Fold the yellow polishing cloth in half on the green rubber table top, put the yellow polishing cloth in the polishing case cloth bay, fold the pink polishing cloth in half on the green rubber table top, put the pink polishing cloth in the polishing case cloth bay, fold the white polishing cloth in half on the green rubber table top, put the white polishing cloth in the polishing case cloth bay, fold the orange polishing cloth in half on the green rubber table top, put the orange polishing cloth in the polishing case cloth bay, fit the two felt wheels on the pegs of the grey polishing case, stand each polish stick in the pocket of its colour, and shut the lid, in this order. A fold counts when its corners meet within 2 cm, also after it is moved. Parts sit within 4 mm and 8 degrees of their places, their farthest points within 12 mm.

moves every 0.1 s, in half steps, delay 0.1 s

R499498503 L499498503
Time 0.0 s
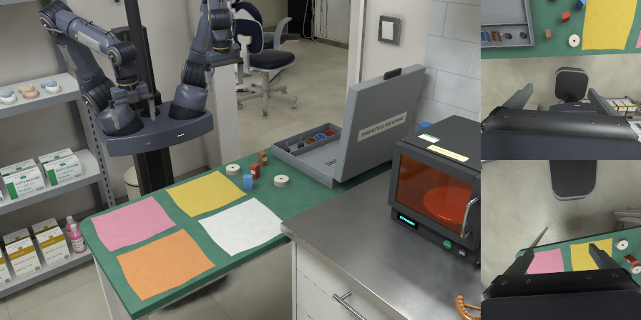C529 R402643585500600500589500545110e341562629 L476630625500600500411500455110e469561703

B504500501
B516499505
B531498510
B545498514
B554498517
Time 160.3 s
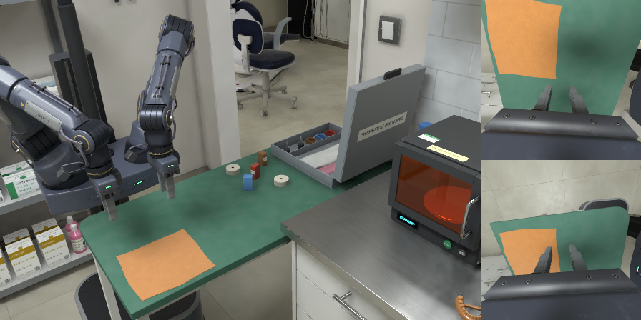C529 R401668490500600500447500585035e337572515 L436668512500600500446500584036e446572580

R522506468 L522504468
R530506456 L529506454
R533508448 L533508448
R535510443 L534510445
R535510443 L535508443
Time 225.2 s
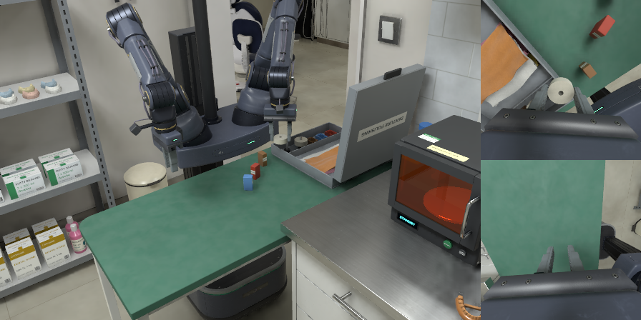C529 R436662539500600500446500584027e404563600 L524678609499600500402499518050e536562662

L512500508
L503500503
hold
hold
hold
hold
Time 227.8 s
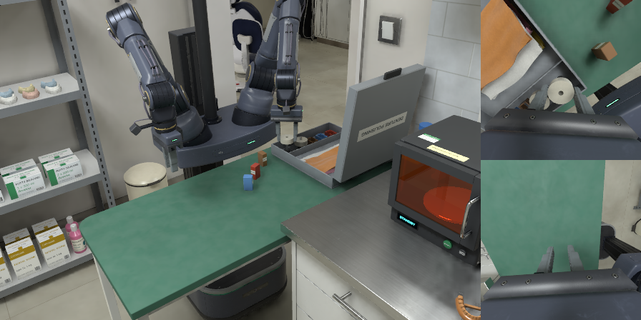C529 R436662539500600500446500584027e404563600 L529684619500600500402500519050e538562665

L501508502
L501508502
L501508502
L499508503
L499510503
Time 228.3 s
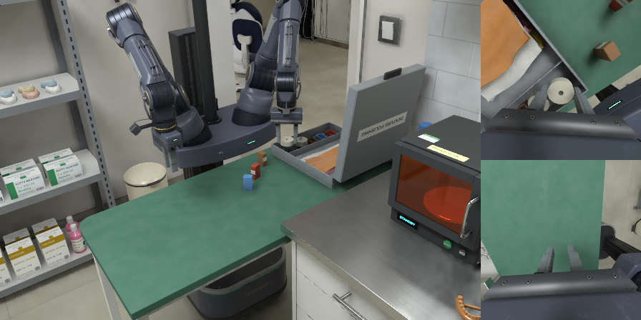C529 R436662539500600500446500584027e404563600 L529686619500600500402500519050e539563663

L499510503
L501508502
L501508502
L501508502
L499508503
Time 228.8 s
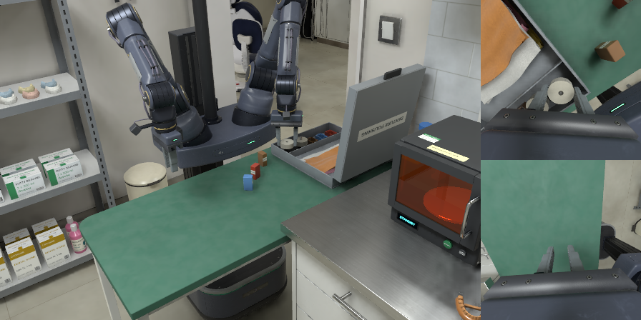C529 R436662539500600500446500584027e404563600 L529689619500600500402500519050e539564660

L499508503
L501508502
L501510502
L499508503
L499506503
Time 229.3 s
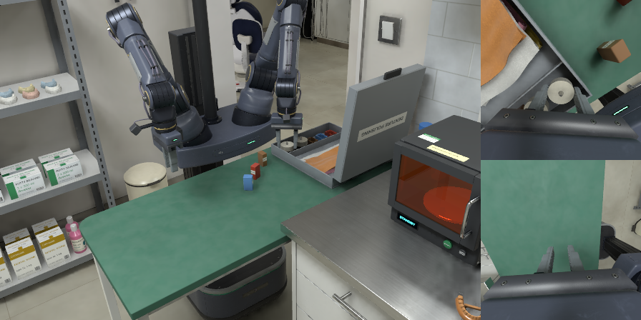C529 R436662539500600500446500584027e404563600 L529691619500600500402500519050e539564658

L501504502
L501498502
hold
hold
hold
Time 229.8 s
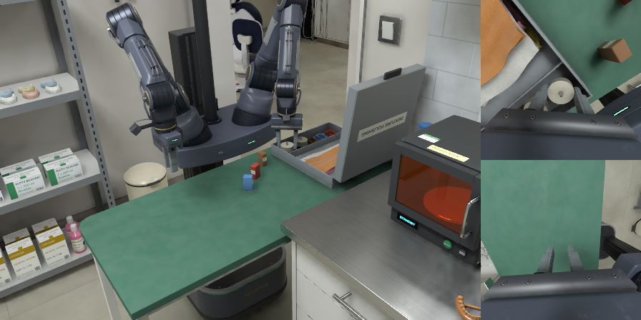C529 R436662539500600500446500584027e404563600 L529691619500600500402500519050e539565657

hold
hold
L498500501500500500510
L498500501499500498508
hold
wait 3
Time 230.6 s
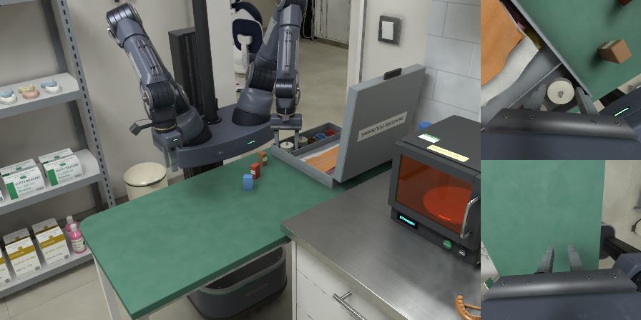C529 R436662539500600500446500584027e404563600 L529691619501600500402501519058e538565657

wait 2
L501494502
L501486504
L501476502
L501470502500500500495
L501462502
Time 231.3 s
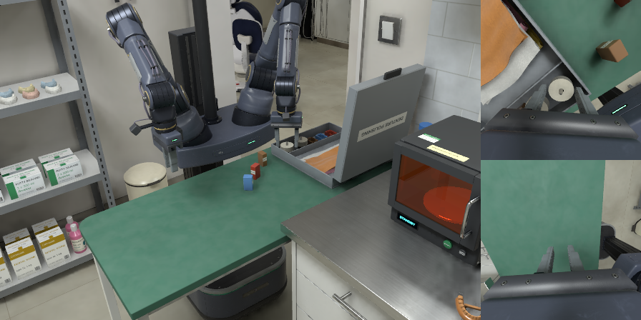C529 R436662539500600500446500584027e404563600 L529688619501600500402501519058e538563662

L499456503500498500500
L492456497500488500500
L484460491500478500495
L472472483503470501500
L465486477500466500495
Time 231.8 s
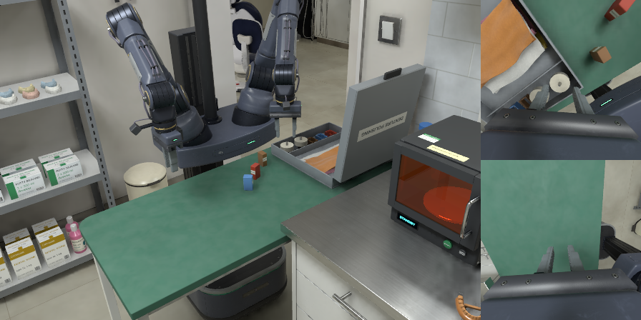C529 R436662539500600500446500584027e404563600 L528678618501600500401501511048e537561670

L463496476500466500500
L460498475500466500496
L458500476500464500500
L461500477498466501500
L461500477498464501500
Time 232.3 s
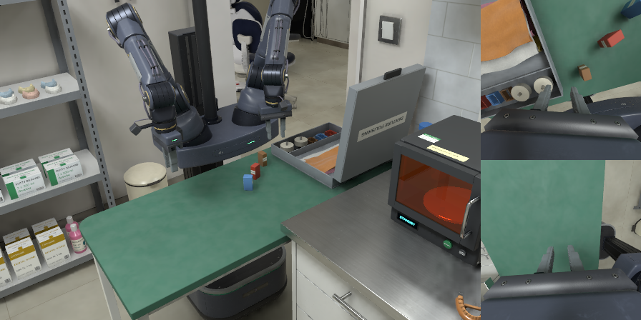C529 R436662539500600500446500584027e404563600 L517676611501600501403501475039e531561661

L462500474500464500500
L460504475501464502500
L463508478498468501500
L475516486498474501500
L486522493500480500500
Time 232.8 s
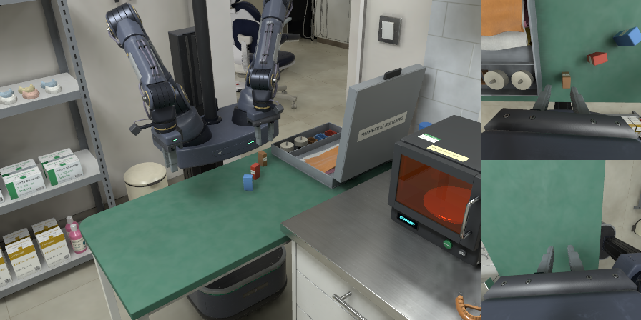C529 R435662539500600500446500584027e404563600 L506678604500600500416500446039e524562653

L496520500500488500500
L499514503
L501508504
hold
hold
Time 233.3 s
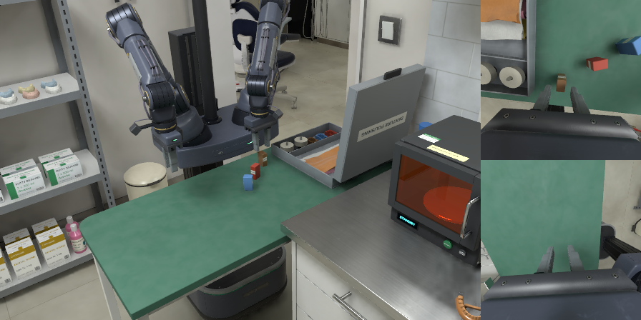C529 R435662539500600500446500584027e404563600 L506682603500600500420501440039e522563650

hold
L501508502500502500497
L501518504
L501526504
L501528502498500501500
L499528503
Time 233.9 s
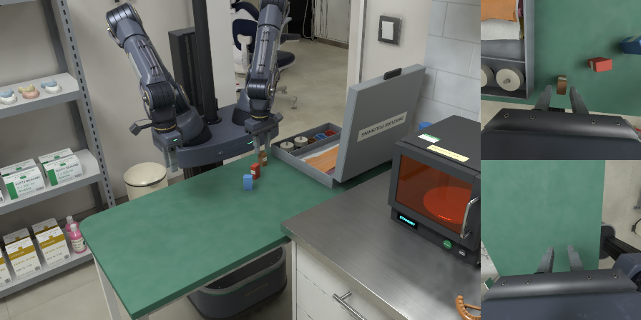C529 R435662539500600500446500584027e404563600 L506686603500600501419501441036e521565646

L500524504
L501512504
hold
hold
L499500503
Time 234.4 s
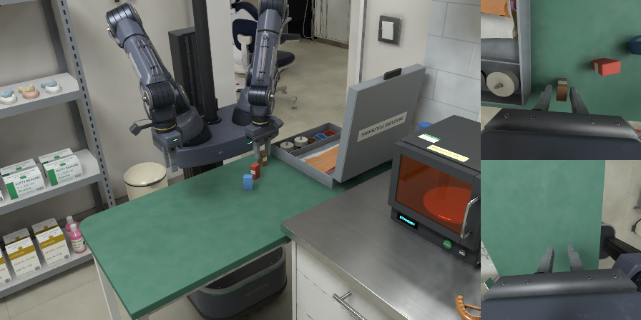C529 R435662539500600500446500584027e404563600 L506690603500600500419500441036e520566643

L499500503500500500495
hold
hold
hold
hold
L501498502500500500495
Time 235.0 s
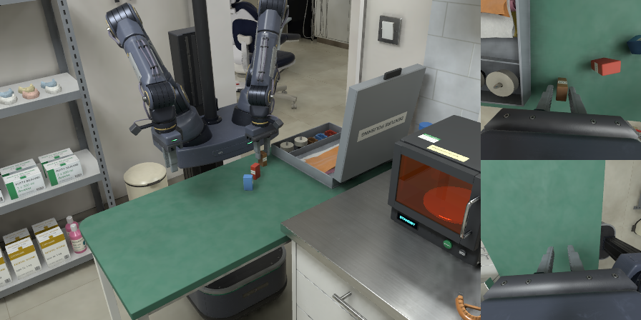C529 R435662539500600500446500584027e404563600 L506691603500600500419500441031e520566643

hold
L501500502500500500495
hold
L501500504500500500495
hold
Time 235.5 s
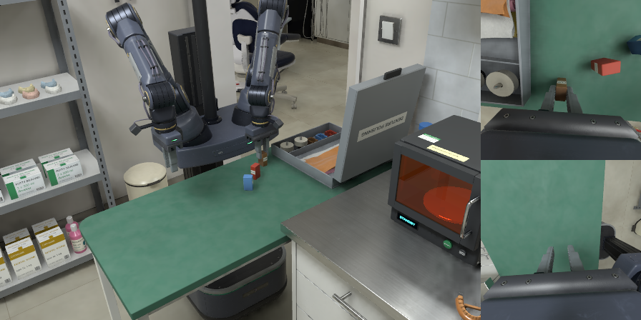C529 R435662539500600500446500584027e404563600 L506691603500600500419500441020e520566643

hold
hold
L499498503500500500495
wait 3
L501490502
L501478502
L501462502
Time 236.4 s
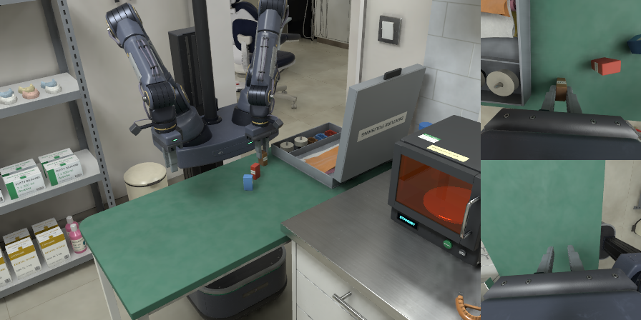C529 R435662539500600500446500584027e404563600 L506689604500600501419500441020e521565645

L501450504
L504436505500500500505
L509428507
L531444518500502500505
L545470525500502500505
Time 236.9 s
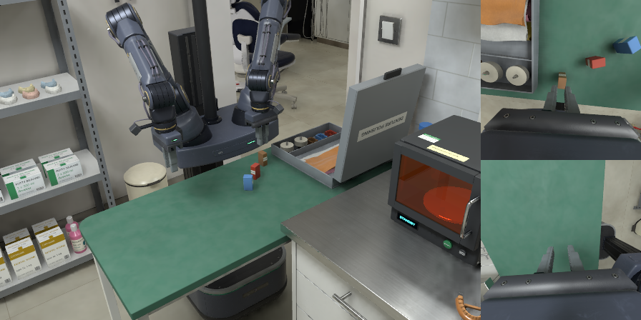C529 R435662539500600500446500584027e404563600 L507676604500600500419500441015e524561656

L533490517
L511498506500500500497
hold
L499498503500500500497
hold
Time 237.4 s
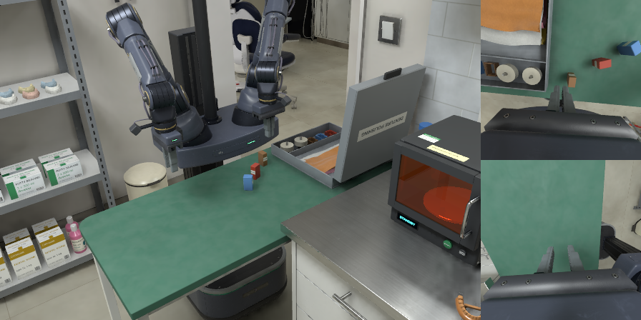C529 R435662539500600500446500584027e404563600 L513672607500600500419500442005e528560663

hold
L496504501500500500538
L493508499
L488512496
L483516494
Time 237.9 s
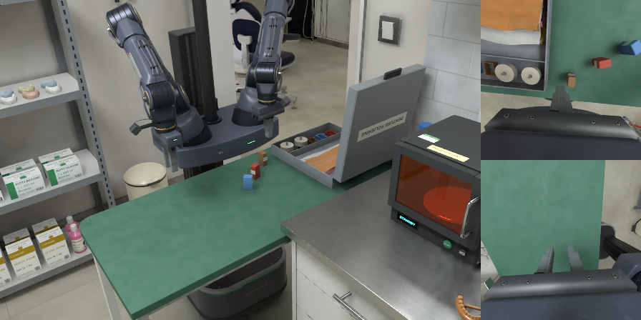C529 R436662539500600500446500584027e404563600 L512673607500600500419500442011e527560660

L483518494
L483518494498498501500
L485516495
L486518497
L488522496499500498500
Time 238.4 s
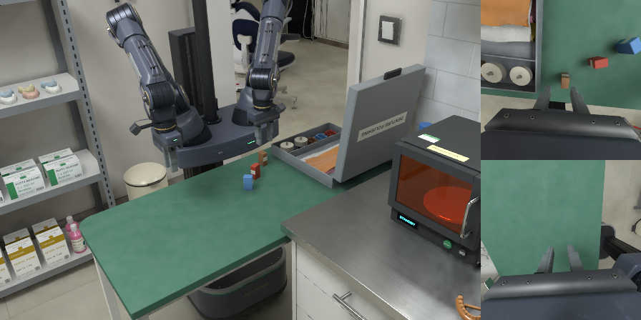C529 R435662539500600500446500584027e404563600 L507678605499600500419500441038e524562654

L493522499
L498518501500498500500
L501514502
L501508502
hold
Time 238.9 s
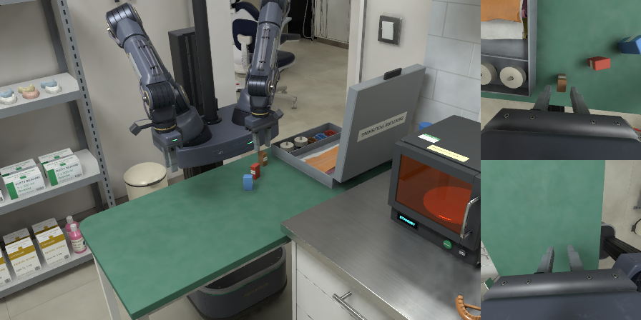C529 R435662539500600500446500584027e404563600 L506683604500600500420500440038e522563650

hold
L501508504
L500516504
L499522503
L501524502
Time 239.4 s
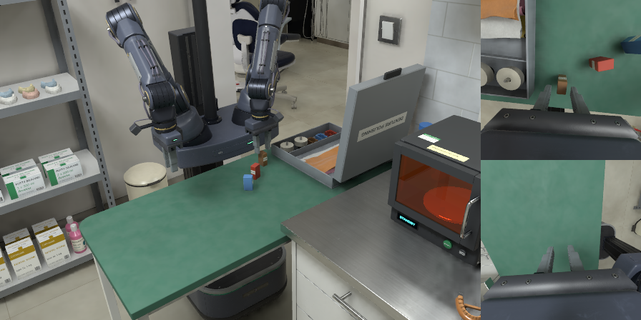C529 R435662539500600500446500584027e404563600 L506686604500600500420500440038e521564647

L501526504
L501524502
L499522503
L499518503
L501510502
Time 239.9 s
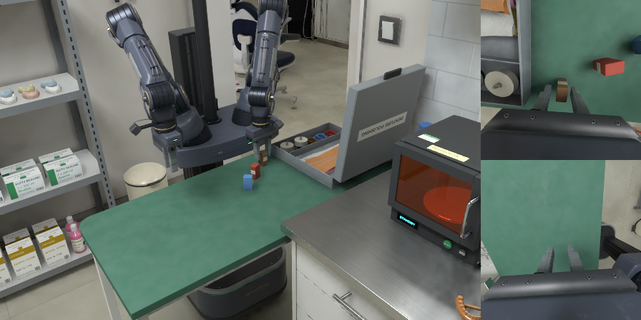C529 R435662539500600500446500584027e404563600 L506693604500600500420500440038e520566641

hold
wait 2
L499500503500500500492
hold
hold
L501498502
